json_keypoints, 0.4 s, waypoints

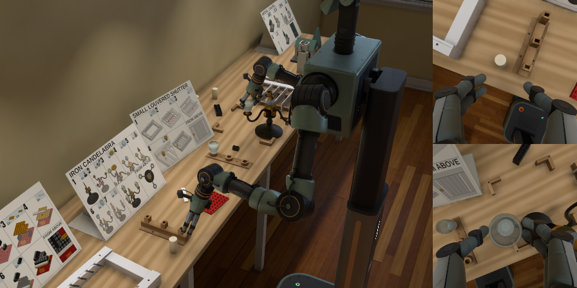R 568 -406 197, 32 -11 -94, -33 -94 -1, 55, tips 0 -36 146, 12 37 147, -12 34 147. L 421 399 128, 31 14 -94, 32 -95 -4, 63, tips 0 41 145, 12 -39 147, -12 -39 146. Base. Camera -362 1670 1424, 39 -74 -54, -88 -47 0
{"right": {"points": [528.9, -393.3, 310.1, 580.0, -370.7, 197.5, 555.3, -441.3, 197.0], "thumb": [0.0, -36.1, 145.7], "index": [11.5, 37.1, 147.0], "middle": [-11.5, 34.3, 146.9]}, "left": {"points": [383.7, 381.9, 241.0, 433.9, 359.5, 126.6, 407.6, 437.9, 129.6], "thumb": [0.0, 40.6, 145.4], "index": [11.5, -39.3, 146.7], "middle": [-11.5, -39.3, 146.4]}, "base": [0.0, 0.0, 0.000]}

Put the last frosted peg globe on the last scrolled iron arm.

{"right": {"points": [528.9, -393.4, 313.4, 581.5, -366.7, 200.8, 553.9, -445.7, 200.3], "thumb": [0.0, -41.1, 145.6], "index": [11.5, 39.3, 146.9], "middle": [-11.5, 39.5, 146.8]}, "left": {"points": [383.6, 382.1, 241.0, 433.7, 359.6, 126.6, 407.5, 438.0, 129.6], "thumb": [0.0, 40.8, 145.4], "index": [11.5, -38.8, 146.7], "middle": [-11.5, -39.7, 146.4]}, "base": [-0.1, 0.0, 0.000]}
